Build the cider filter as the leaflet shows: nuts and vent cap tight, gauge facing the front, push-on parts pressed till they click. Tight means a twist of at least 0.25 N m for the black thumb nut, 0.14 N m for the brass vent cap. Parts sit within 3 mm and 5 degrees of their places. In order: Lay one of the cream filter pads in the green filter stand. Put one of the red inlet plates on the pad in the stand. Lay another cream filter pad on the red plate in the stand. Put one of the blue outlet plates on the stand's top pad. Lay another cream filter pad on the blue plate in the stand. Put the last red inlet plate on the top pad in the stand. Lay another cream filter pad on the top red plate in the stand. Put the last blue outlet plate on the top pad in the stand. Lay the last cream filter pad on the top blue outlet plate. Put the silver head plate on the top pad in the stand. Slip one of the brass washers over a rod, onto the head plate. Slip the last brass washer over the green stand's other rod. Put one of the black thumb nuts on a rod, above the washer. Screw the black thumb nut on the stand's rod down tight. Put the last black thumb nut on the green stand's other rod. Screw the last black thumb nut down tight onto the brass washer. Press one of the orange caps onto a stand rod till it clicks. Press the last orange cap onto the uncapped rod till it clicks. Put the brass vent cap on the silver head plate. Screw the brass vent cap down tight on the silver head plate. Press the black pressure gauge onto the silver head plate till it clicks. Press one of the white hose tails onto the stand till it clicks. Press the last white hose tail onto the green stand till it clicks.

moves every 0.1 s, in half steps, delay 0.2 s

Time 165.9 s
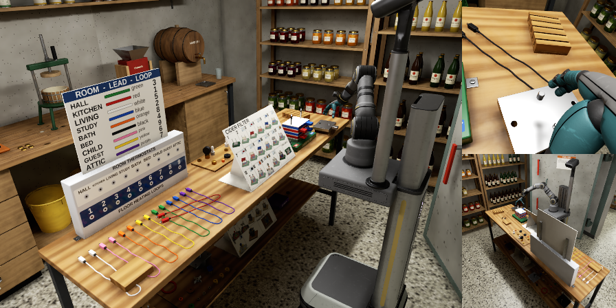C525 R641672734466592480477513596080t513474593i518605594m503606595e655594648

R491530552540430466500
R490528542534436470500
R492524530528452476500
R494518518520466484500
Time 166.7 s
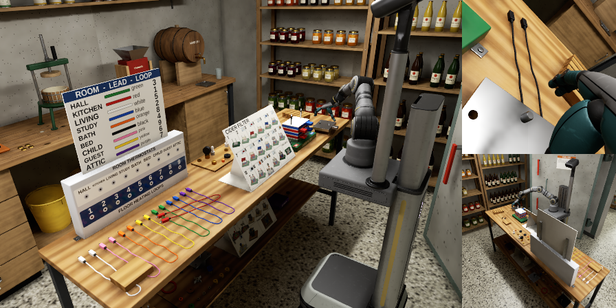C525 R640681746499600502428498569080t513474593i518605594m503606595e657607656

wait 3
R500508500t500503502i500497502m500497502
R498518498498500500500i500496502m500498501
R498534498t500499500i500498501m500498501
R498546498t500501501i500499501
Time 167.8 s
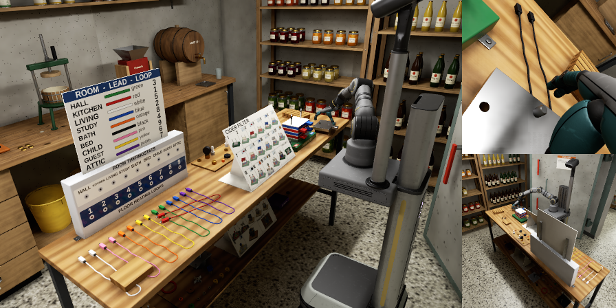C525 R640689746499600501428499570080t513479597i518599597m503602597e658611658

R500510500
Rt500496498
hold
hold
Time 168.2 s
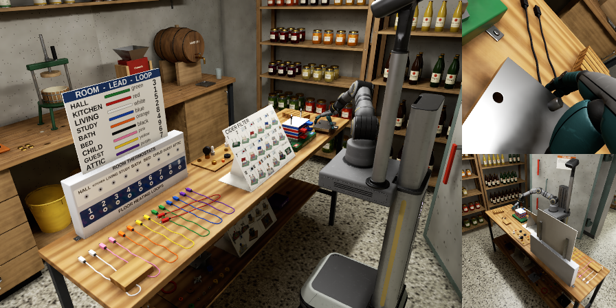C525 R640693746498600500428499570080t513478596i518601597m503602598e658613659

Rt500502501i500499501m500497502
Rt500509505i500494505m500492506
Rt500512507i500490507m500488507
Ri500488507m500488506
Rt500506503i500495502m500498500
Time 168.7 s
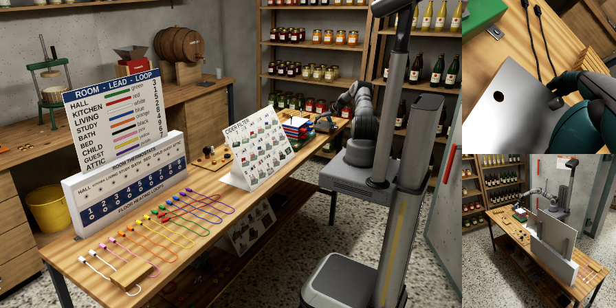C525 R640693746498600500428498570080t513479598i518599598m503598601e658613659

Rt501519506i499488503m500493500
Rt503537507i499478504m500487500
Rt503541506i499475504m500484501
Rt503540505i499472505m500480503
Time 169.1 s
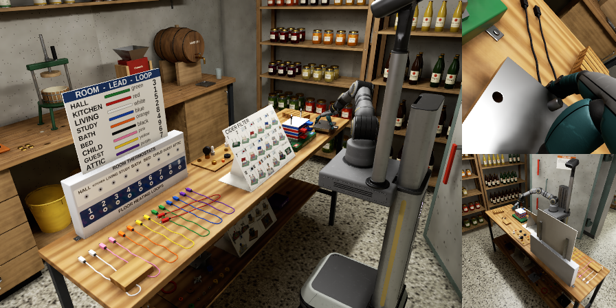C525 R640693746498600500428498569080t513483600i518593601m503596602e658613659

Rt503542504i499473505
hold
hold
hold
R498498500
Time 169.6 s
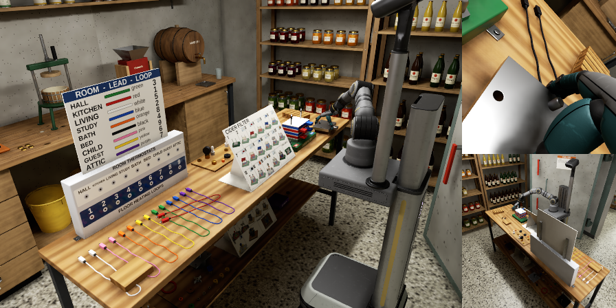C525 R640693746498600501428498569080t514485600i518593601m503596602e658613659

R498496500
R498486498500500498500
R496470492
R488444480t500540503i499472505m501479503
R480418462
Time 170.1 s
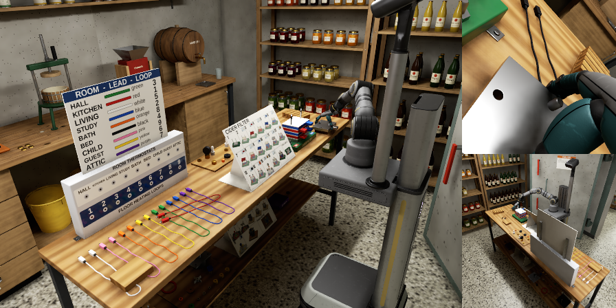C525 R640692745499600500428499569080t516486601i518594601m503596602e658612658

R469392442t497539502m501479502
R461378426
R449374415502500498500
R439378411502502498500t496538502i500470505
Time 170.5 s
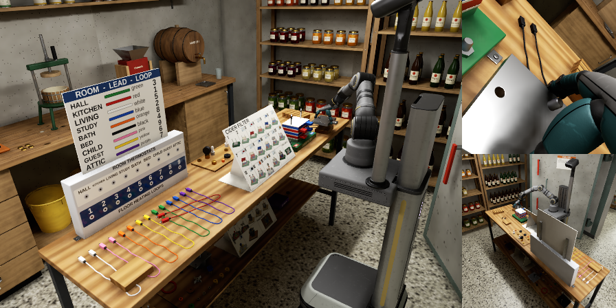C525 R636677737499600501428498569080t516486602i517595600m503596602e656597650

R429384411
R419390413500502498500t495538502i500469505m501478502
R407398417500500498500
R395410423502500496500
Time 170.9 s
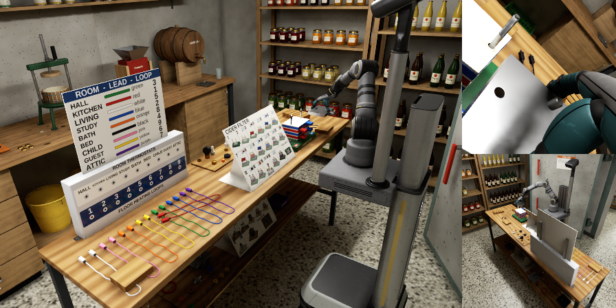C525 R625657722500600502429498570080t515486602i518595600m504597602e650581633

R381430435
R371452449502502496500
R372484467502502498500t496537502m500477502
R386508481502502498500
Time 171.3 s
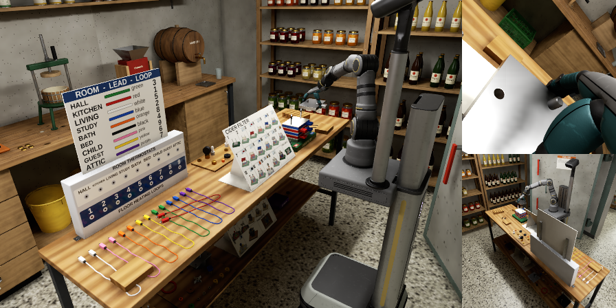C525 R606645710502600504429499571080t514487602i519595600m504597602e643574620

R416522493
R446522499
R474514502
hold
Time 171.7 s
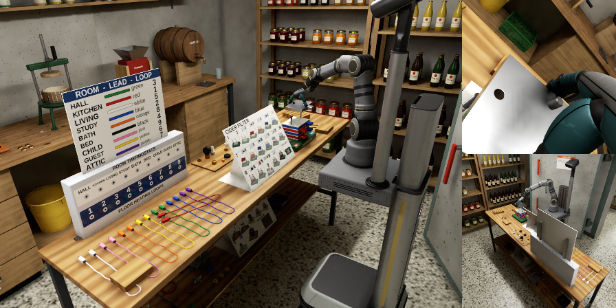C525 R590648708503600504430499571080t513487602i519595600m504597602e639575622

R498498500
Rt498536502i499468505m500476502
hold
R500496500
R500498500
R502500500500502500500
